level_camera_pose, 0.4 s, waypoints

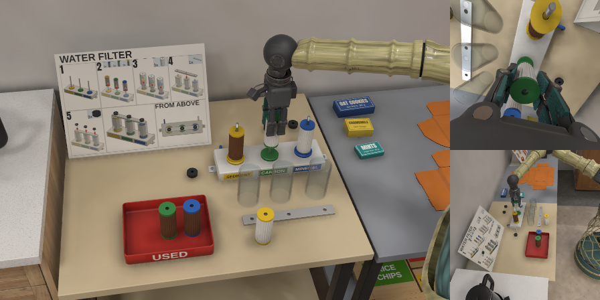R 155 978 1115, 1 100 0, -17 1 99, 39. Camera 1132, 2 70 72, 100 -2 0
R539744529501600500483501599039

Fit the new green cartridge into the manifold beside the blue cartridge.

R539754529500600499484501599029
